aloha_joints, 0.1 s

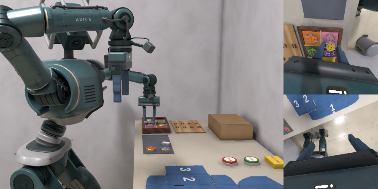R joints 7 127 18 118 134 -93 32, 306 -326 1114, 0 0 -100, 0 -100 0, 110. L joints 89 90 -94 127 87 -86 -55, 319 373 868, -1 0 -100, -100 4 1, 38. Torso joints 328. Base. Camera 463 -1136 1246, -12 98 -16, 99 12 -1
[1.546, 1.569, -1.647, 2.217, 1.515, -1.493, -0.959, 0.34, 0.122, 2.209, 0.313, 2.052, 2.335, -1.617, 0.563, 1.00, 0.328, 0.000, 0.000, 0.000]

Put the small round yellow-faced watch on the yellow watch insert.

[1.525, 1.667, -1.628, 2.131, 1.520, -1.491, -1.055, 0.29, 0.122, 2.209, 0.313, 2.052, 2.335, -1.617, 0.563, 1.00, 0.328, 0.000, 0.000, 0.000]
